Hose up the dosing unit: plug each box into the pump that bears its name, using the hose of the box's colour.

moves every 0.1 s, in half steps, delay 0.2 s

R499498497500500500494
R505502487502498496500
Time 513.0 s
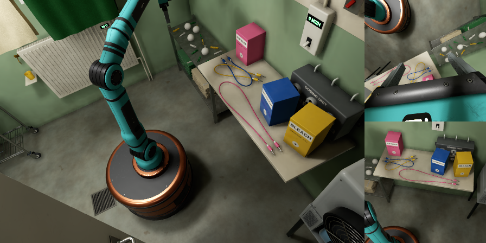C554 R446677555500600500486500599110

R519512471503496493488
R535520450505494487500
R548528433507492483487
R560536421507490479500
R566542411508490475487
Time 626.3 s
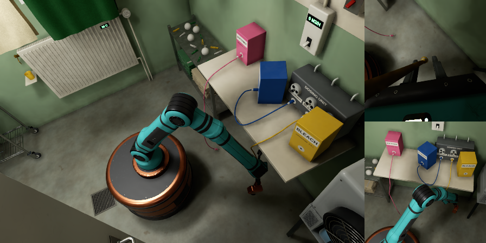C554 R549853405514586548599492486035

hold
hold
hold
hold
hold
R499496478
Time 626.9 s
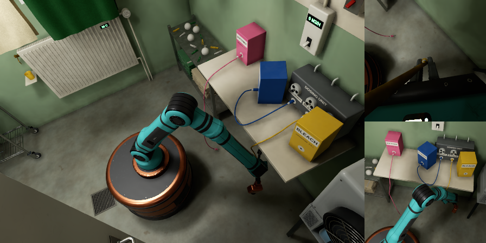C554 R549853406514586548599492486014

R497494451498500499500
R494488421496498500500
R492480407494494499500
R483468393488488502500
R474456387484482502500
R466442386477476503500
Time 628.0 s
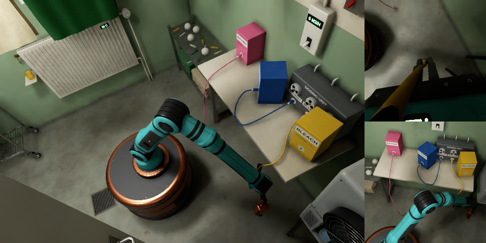C554 R542840370505594534599492507014

R473412447472462495500
R477412453472462495500
R482412462475462493500
R486414468475462492500
R489416474479460489500
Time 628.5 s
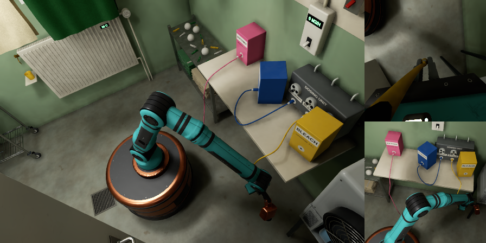C554 R536821356501599514593494536014

R494416478479460487500
R497416481479460487500
R500418485480462485500
R502420490481462483500
R505424493482462481500
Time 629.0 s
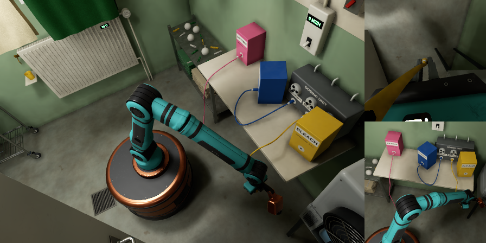C554 R534803349507600498578495563014

R510426498484460480500
R513428501484460480500
R516430503487460479500
R519432506488460477500
R520434509489460476500
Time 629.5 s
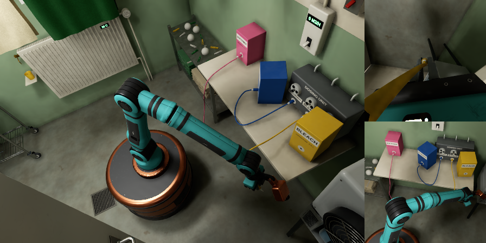C554 R536787348522597489555497583014

R523438512491460475500
R524440515494458473500
R526442515497454472500
R527444518500452470500
R528446521503450468500
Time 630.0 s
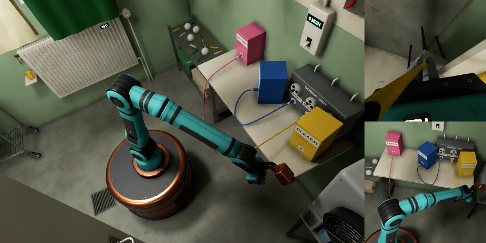C554 R541774350539591487531501595014

R527446523505448467500
R527448524509448469500
R527450524513448469500
R526452526513448469500
R528454527513446469500
